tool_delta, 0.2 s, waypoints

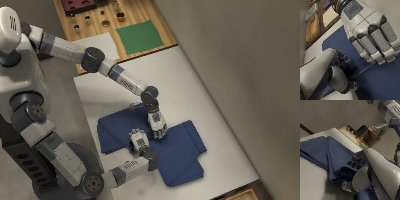R -101 1505 751, -17 90 40, -34 -43 83, 47, tips 15 16 124, 21 78 126, 4 78 125, -13 79 121, -27 80 109. L -2 1495 809, -4 100 9, -39 -10 92, 47, tips 15 -16 124, 21 -78 126, 4 -78 125, -12 -78 122, -28 -81 109. Base. Camera 1559, -1 83 56, 100 1 0

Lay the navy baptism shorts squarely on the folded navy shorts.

R499497501503500500499t500500500i500501500m500500499r500499500l500500500 L501500492499499500501t500502500i500500500m500500500r500499500l499501500 B500500500
